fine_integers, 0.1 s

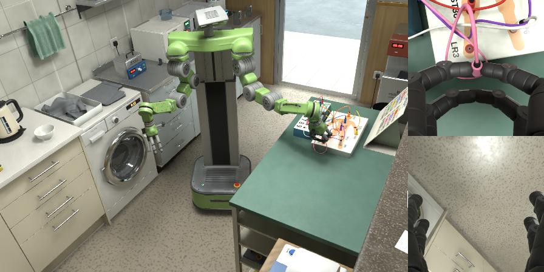R 396 -342 818, -2 3 -100, 87 48 0, 126, tips 18 -74 147, 18 74 147, -18 74 147, -18 -74 147. L 462 622 898, -27 31 -91, 61 79 9, 6, tips 18 11 131, 18 -11 131, -18 -5 129, -18 5 129. Base. Camera 2125 267 2111, -81 -14 -57, -11 99 -9
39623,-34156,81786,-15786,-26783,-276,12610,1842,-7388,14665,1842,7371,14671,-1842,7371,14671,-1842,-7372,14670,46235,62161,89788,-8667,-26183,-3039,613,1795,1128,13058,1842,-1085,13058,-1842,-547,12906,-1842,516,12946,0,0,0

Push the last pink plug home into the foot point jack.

39634,-34160,81776,-15788,-26786,-279,12610,1842,-7381,14669,1842,7362,14675,-1842,7362,14675,-1842,-7362,14675,43483,63789,89269,-8549,-24441,-3172,0,1809,132,12453,1842,510,12057,-1842,744,12124,-1842,-854,12067,-3,0,0
